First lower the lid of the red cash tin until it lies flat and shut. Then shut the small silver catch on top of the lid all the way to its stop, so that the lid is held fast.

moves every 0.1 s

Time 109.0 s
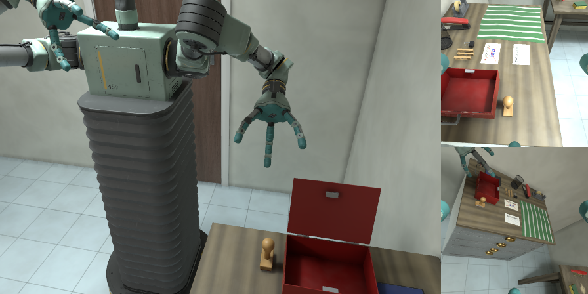C532 R420550453573544447447487416142t500418647i571541647m429541647e324562461 L526606423487553416411457487142t500582647i571459647m429459647e487537437

R499499502 L499498502t500499500i499500500m501500500
L501499502499501498500t500491500i492505500m508505500
L503500502498504494500t500488500i490506500m511506500
L506501503497507489500t500489500i490506500m510506500
L509502503496510484500t500492500i491505500m509505500
L512503505495513480500t500494500i490506500m510506500
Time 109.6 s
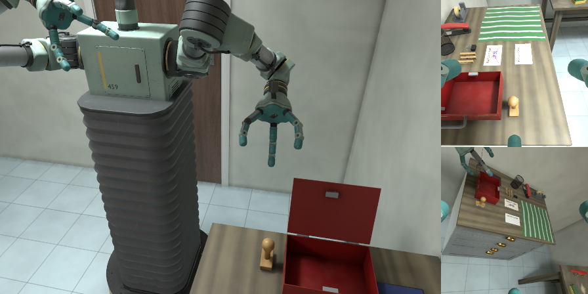C532 R420550453573544447447487416142t500418647i571541647m429541647e324562461 L527607423486552416407465493121t500569647i559466647m441466647e490536438

L516504506493516475500t500495500i490506500m510506500
L519505508492518471500t500495500i490505500m509506500
L523506509491520468500t500493500i490506500m510506500
L525508510491521466500t500492500i490506500m510506500
L526509510490521465500t500492500i490506500m510505500
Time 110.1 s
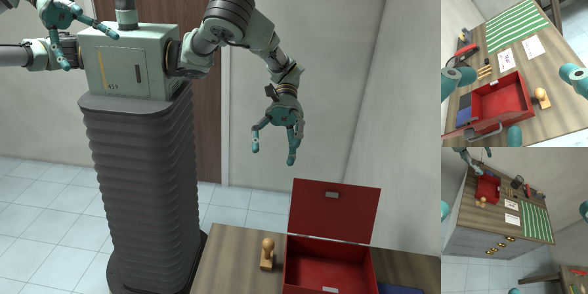C532 R420550453573544447447487416142t500418647i571541647m429541647e324562461 L535609426485549414402501518092t500559647i544474647m456475647e503534444

L527510511490521464500t500492500i490506500m510506500
L527510511490520464500t500491500i490506500m511506500
L528510512490520464500t500491500i489506500m511506500
L528511512490519464500t500490500i489506500m511506500
L528511512490519463500t500488500i489506500m511506500e540504526
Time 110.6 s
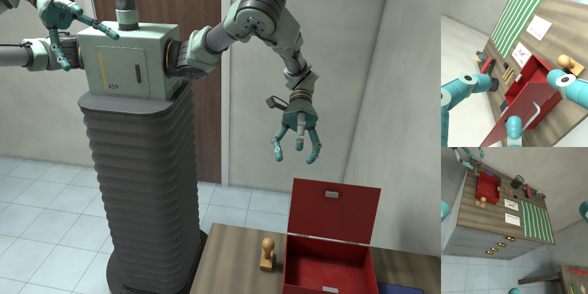C532 R420550453573544447447487416142t500418647i571541647m429541647e324563461 L545614429484545412421548539060t500546647i530483647m470483647e520533453

L528512512490519463500t500488500i490506500m510506500
L528512511490519463500t500487500i495503500m505503500
L528513511490518463500t500487500i496502500m504502500
L527513510489518463500t500496499i497502499m503502499
L527514510489517463500t500497498i493504497m507504497
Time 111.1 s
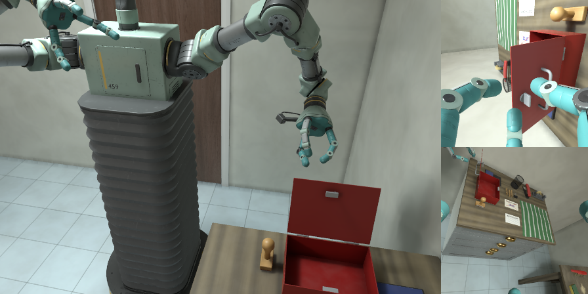C532 R420550453573544447447487416142t500418647i571541647m429541647e324563461 L556619433483541411465582545034t500528647i521488647m480488647e535536463

L525514509489517463500t500495500i499500500m501500500
L524515508489516463500t500495500i497502499m503502499
L523515507489516462500t500493499i495503498m505503498
L521515505489516462500t500498500i502499500m498499500
L520515504489516462500i503498501m496498501
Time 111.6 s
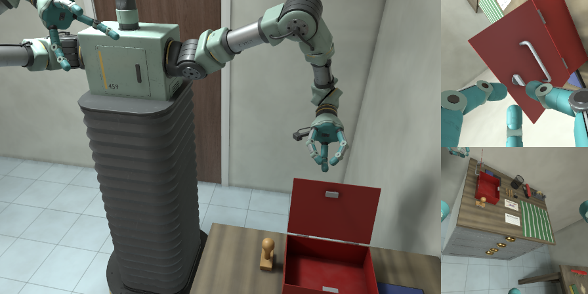C532 R420550453573544447447487416142t500418647i571541647m429541647e324563461 L566625435482537409518592534021t500522646i515491645m485491645e546542473

L518516502489515462500t500501501i505497502m495497502
L516516501489515462500
L513516499488514462500
L511516497489514463500e513520509
L508515496489513466500e511521505
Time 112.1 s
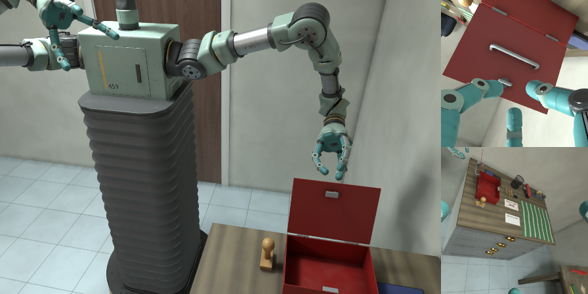C532 R420550453573544447447487416142t500418647i571541647m429541647e324563461 L572632435481533407566574513029t500523647i520489647m480489647e554549480

L505513495491511469500e508518503
L503511495492509474500
L501510494494506481500
L500510492496504488500
L499508493
